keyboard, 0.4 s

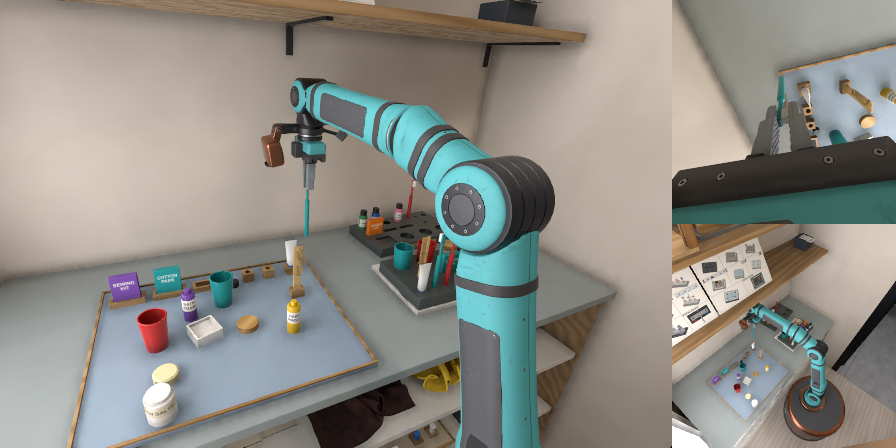R -58 309 915, -1 100 0, 41 0 -91, 13. Camera 557, 2 42 91, 100 -5 0

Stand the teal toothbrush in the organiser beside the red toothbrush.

> d83 f4 w49 q2 x3
